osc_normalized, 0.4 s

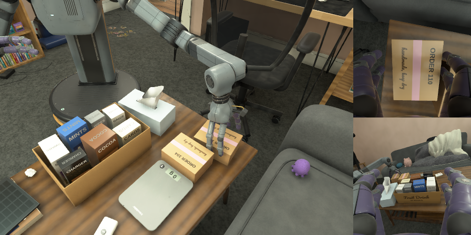R 544 -73 343, 58 81 -7, 79 -58 -22, 151, tips 22 -87 176, 22 87 176, -22 87 176, -22 -87 176. L 688 675 68, 16 20 -97, 78 -62 0, 145, tips 22 82 176, 22 -82 176, -22 -82 176, -22 82 176. Camera 1269 421 755, -72 7 -70, 8 100 2

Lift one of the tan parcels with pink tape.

[0.000, 0.000, 0.000, 0.000, 0.000, 0.000, -1.00, 0.000, 0.000, 0.000, 0.000, 0.000, 0.000, 0.000, 0.000, 0.000, 0.000, 0.000, 0.000, 0.008, 0.006, -0.057, 0.000, 0.000, 0.000, -0.91, 0.000, 0.000, 0.000, 0.000, 0.000, 0.000, 0.000, 0.000, 0.000, 0.000, 0.000, 0.000]
